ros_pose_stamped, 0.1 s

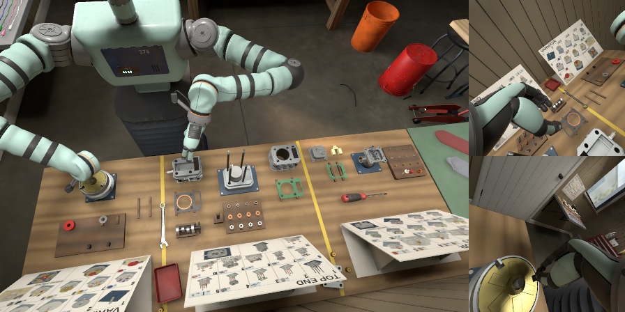R 347 -245 109, -4 -2 -100, -78 -62 5, 4, tips 14 27 104, 14 50 105, 5 38 53. L 406 135 279, -5 -26 -97, -98 17 0, 30, tips 13 -18 105, 18 -61 105, 4 -60 105. Base. Camera 775 202 965, -43 10 -89, 14 99 5
right_pose: {position: {x: 0.3469, y: -0.2451, z: 0.1090}, orientation: {x: 0.901, y: -0.433, z: -0.013, w: 0.020}}
right_gripper: {position: 0.0039}
right_thumb: {thumb_x: 0.0136, thumb_y: 0.0275, thumb_z: 0.1041}
right_index: {index_x: 0.0138, index_y: 0.0504, index_z: 0.1051}
right_middle: {middle_x: 0.0054, middle_y: 0.0376, middle_z: 0.0530}
left_pose: {position: {x: 0.4063, y: 0.1352, z: 0.2790}, orientation: {x: 0.637, y: -0.759, z: 0.084, w: 0.102}}
left_gripper: {position: 0.0298}
left_thumb: {thumb_x: 0.0133, thumb_y: -0.0182, thumb_z: 0.1048}
left_index: {index_x: 0.0177, index_y: -0.0608, index_z: 0.1052}
left_middle: {middle_x: 0.0035, middle_y: -0.0604, middle_z: 0.1051}
base: {forward: 0.0000, left: 0.0000, turn_left: 0.000}

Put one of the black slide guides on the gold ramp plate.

right_pose: {position: {x: 0.3458, y: -0.2455, z: 0.1047}, orientation: {x: 0.904, y: -0.426, z: -0.014, w: 0.023}}
right_gripper: {position: 0.0000}
right_thumb: {thumb_x: 0.0155, thumb_y: 0.0433, thumb_z: 0.0983}
right_index: {index_x: 0.0160, index_y: 0.0358, index_z: 0.0995}
right_middle: {middle_x: 0.0054, middle_y: 0.0376, middle_z: 0.0529}
left_pose: {position: {x: 0.4066, y: 0.1349, z: 0.2790}, orientation: {x: 0.637, y: -0.759, z: 0.084, w: 0.102}}
left_gripper: {position: 0.0299}
left_thumb: {thumb_x: 0.0131, thumb_y: -0.0182, thumb_z: 0.1049}
left_index: {index_x: 0.0177, index_y: -0.0604, index_z: 0.1053}
left_middle: {middle_x: 0.0035, middle_y: -0.0611, middle_z: 0.1053}
base: {forward: 0.0000, left: -0.0002, turn_left: 0.000}
